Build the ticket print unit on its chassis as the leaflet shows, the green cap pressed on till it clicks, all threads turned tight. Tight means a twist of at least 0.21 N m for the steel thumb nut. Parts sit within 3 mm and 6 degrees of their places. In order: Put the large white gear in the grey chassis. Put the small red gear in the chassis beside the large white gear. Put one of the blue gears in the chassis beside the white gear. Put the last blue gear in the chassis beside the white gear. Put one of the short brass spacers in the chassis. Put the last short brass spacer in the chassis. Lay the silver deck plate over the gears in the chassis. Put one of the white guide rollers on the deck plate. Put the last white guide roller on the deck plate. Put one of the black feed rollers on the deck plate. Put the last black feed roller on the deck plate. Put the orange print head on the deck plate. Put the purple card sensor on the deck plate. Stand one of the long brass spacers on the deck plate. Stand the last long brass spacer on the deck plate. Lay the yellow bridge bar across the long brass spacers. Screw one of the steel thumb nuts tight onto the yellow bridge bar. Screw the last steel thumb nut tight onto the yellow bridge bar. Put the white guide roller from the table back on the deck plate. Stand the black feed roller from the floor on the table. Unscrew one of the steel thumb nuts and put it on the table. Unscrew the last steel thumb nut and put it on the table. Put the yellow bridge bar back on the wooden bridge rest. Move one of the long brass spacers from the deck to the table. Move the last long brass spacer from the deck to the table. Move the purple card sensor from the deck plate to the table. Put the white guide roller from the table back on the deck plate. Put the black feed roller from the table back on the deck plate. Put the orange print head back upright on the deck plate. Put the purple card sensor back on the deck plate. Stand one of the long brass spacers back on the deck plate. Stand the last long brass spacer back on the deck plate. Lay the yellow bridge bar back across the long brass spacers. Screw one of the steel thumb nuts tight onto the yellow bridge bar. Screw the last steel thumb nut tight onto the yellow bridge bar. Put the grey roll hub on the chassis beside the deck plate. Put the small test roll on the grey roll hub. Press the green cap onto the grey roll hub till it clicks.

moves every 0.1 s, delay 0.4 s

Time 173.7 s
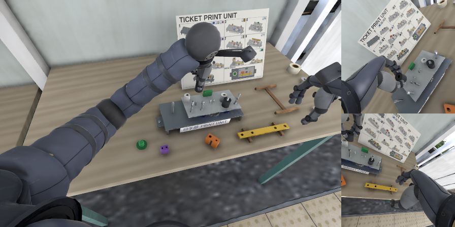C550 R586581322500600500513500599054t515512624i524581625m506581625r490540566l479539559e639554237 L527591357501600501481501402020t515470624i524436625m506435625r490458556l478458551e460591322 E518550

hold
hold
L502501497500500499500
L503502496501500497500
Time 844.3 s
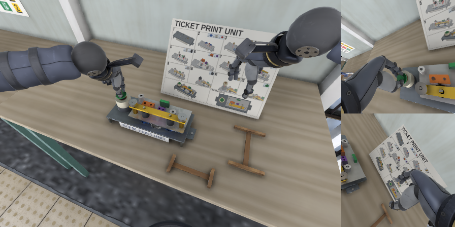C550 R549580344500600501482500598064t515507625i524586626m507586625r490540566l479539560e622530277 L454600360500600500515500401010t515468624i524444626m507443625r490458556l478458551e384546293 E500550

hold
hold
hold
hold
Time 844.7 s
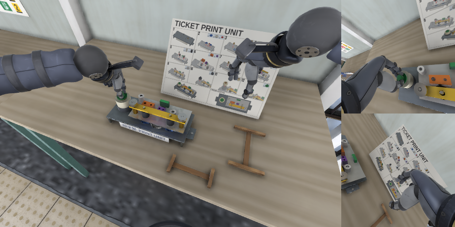C550 R549580344500600500482500598064t515507625i524586626m507586625r490540566l479539560e622530277 L454602361501600500515500401010t515468624i524444626m507443625r490458556l478458551e384547294 E500550

hold
hold
L498501498
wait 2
L499504499
L499507499
L499509498t501487496m499508496r500499500
L499512498t501485496i499505498
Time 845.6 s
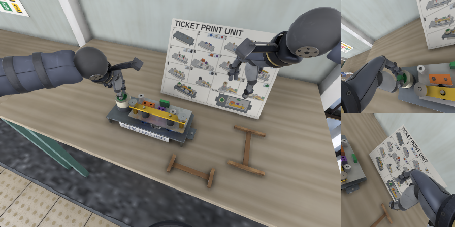C550 R549580344500600500482500598064t515507625i524586626m507586625r490540566l479539560e622530277 L454603361501600500515500401010t515468624i524444626m507443625r490458556l478458551e384548294 E500550

L498514498t501484495i499506498m499509496
L498515498t502483495i498508497m500508497
L498515498
hold
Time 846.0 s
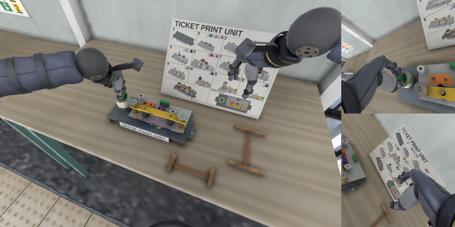C550 R549580345500600501482499598064t515507625i524586626m507586625r490540566l479539560e622531277 L454603361501600501515501401010t515468624i524444625m506443625r490457556l478458551e384548294 E500550

hold
L498510499
L498506499
L498503499
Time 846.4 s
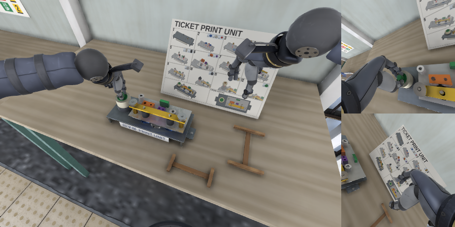C550 R549580345500600501482499598064t515507625i524586626m507586625r490540566l479539560e621531278 L454604362501600502515501401009t515468624i524444625m506444625r490457556l478458551e384549295 E500550

L498500498
hold
Lt501486496i498507498m499507497
Lt500488496i499506498m499506497
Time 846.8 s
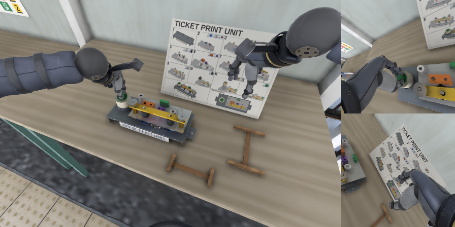C550 R549580345500600501482499598064t515507625i524586626m507586625r490540566l479539560e622531277 L454603361501600500515500401009t515468624i524444625m506444625r490457556l478458551e384548294 E500550

L499500499
Lt500491497i499505498m500505497
L499499499t500497499i499501499m500502499
Lt500501500i500499500m500499500
Lt500502500i500497500m500498500
L498499498t500503500i500497500m500497500
Lt500504500i500496500m500496500
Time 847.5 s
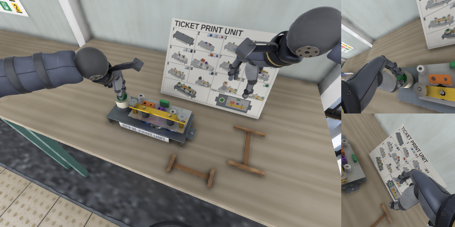C550 R549580344500600500482500598064t515507625i524586626m507586625r490540566l479539560e622530276 L454603361501600500515500401011t515469624i524444625m506443625r490457556l478458551e384548294 E500550

Li500493500m500493500r500502503l501501504
L499501499t500501500r500501503l500501503
Lt500499500r500502506l501502506
Lr500501504l500501503
Ll500500503
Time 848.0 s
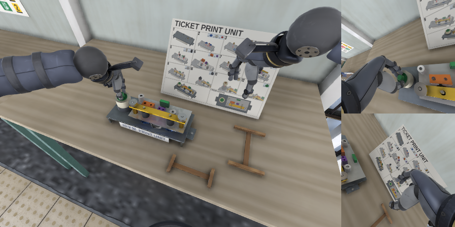C550 R549580344500600501482500598064t515507625i524586626m507586625r490540566l479539560e622530277 L454603361501600500515500401018t515472624i524440625m506440625r490457556l478458551e384548294 E500550

L499500499t500504500i500496500m500496500r500500502l500500502
L499493499t500512500i500488500m500488500r500500502l501501502
L499483498t500520500i500480500m500480500r500500502l501500501
L500471494t500519500i500481500m500481500r500500502l501500501e508485506
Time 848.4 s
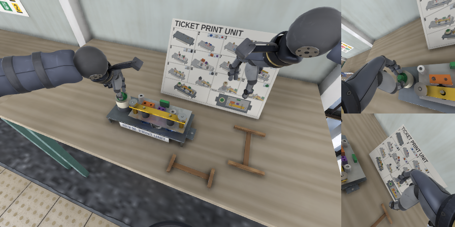C550 R549580344500600500482500598064t515507625i524586626m507586625r490540566l479539560e622530277 L454603361501600500515500401024t515473624i524434625m506434625r490459562l478461556e384548293 E500550

L501463489l500500501e508480505
L504459483e508478504
L505459478m500499500
L506463475
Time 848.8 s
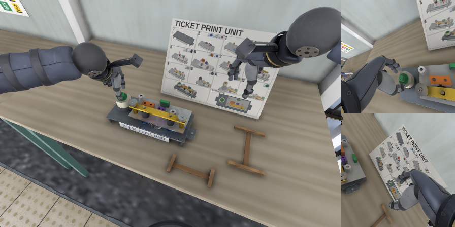C550 R549580344500600500482500598064t515507625i524586626m507586625r490540566l479539560e622530277 L454599361501600500515500401047t515484625i524422626m506422626r490459564l479461559e384547293 E500550

L506471475
L504486481
L502499488
L500504494
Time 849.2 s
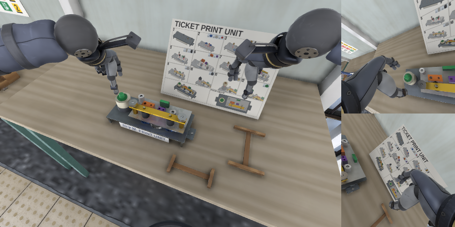C550 R549580344500600500482500598064t515507625i524586626m507586625r490540566l479539560e622531277 L456583354501600500515500401071t515496624i524410626m506410625r490459566l479461560e384539292 E500550

L499503498
hold
hold
hold
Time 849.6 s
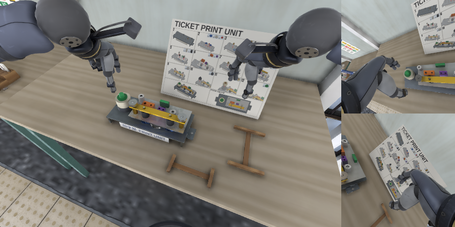C550 R549580344500600501482500598064t515507625i524586626m507586625r490540566l479539560e622531277 L458575347501600501515500401071t515496624i524410626m506410625r490459566l479461560e383535291 E500550

hold
hold
hold
hold
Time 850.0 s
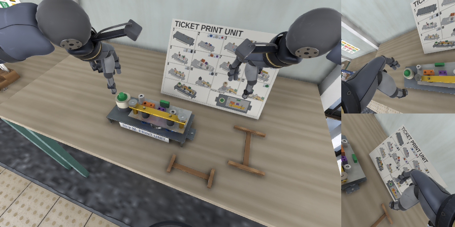C550 R549580344500600500482500598064t515507625i524586626m507586625r490540566l479539560e622531277 L459576346501600500515500401071t515496624i524410626m506410625r490459566l479461560e383535291 E500550

hold
hold
hold
hold
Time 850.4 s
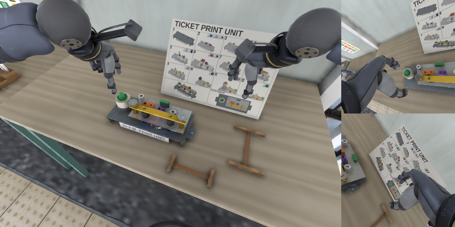C550 R549580344500600500482500598064t515507625i524586626m507586625r490540566l479539560e622531277 L459576346501600500515500401071t515496624i524410626m506410625r490459566l479461560e383535291 E500550

done
